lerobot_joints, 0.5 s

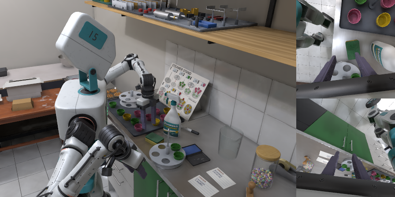R joints 134 114 -88 131 120 -105 -17, 263 -369 212, 34 37 -86, -73 68 1, 44. L joints 111 35 -95 119 106 -85 33, 366 97 131, 4 -5 -100, 77 64 0, 65. Torso joints 386. Base. Camera 197 -1117 878, 12 89 -43, 99 -12 2
{"right_j1.pos": 134.1, "right_j2.pos": 114.1, "right_j3.pos": -87.8, "right_j4.pos": 131.0, "right_j5.pos": 119.8, "right_j6.pos": -105.0, "right_j7.pos": -17.2, "right_grip.pos": 34, "left_j1.pos": 110.7, "left_j2.pos": 35.4, "left_j3.pos": -94.9, "left_j4.pos": 119.2, "left_j5.pos": 106.0, "left_j6.pos": -85.2, "left_j7.pos": 33.0, "left_grip.pos": 51, "t1.pos": 385.8, "forward.pos": 0.0, "left.pos": 0.0, "turn_left.pos": 0.0}

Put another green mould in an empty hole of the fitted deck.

{"right_j1.pos": 134.1, "right_j2.pos": 114.2, "right_j3.pos": -87.8, "right_j4.pos": 131.1, "right_j5.pos": 119.7, "right_j6.pos": -105.0, "right_j7.pos": -17.1, "right_grip.pos": 34, "left_j1.pos": 112.2, "left_j2.pos": 63.7, "left_j3.pos": -96.9, "left_j4.pos": 136.9, "left_j5.pos": 104.4, "left_j6.pos": -87.6, "left_j7.pos": 22.9, "left_grip.pos": 51, "t1.pos": 386.3, "forward.pos": 0.0, "left.pos": 0.0, "turn_left.pos": 0.0}
